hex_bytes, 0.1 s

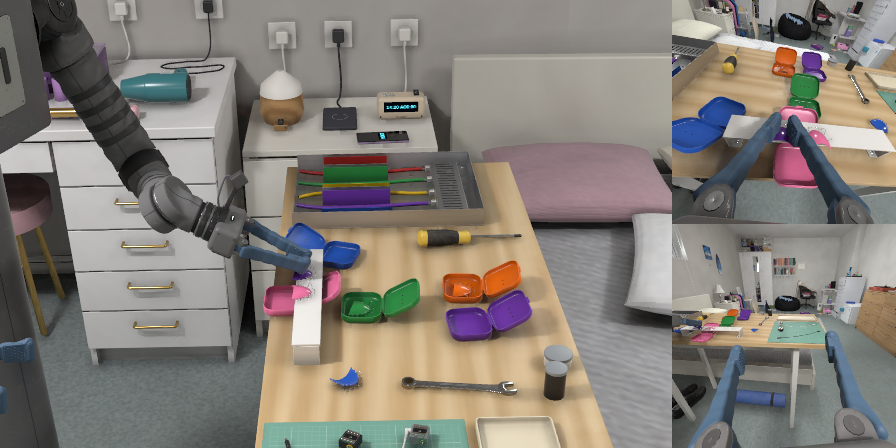R -438 748 1009, 100 7 5, 6 -17 -98, 124. L -82 846 1451, 90 43 -6, -6 0 -100, 9. Camera 1695, -1 47 88, 100 3 0

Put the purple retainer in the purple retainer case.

8008008008008008000008028087F0800800800EC3
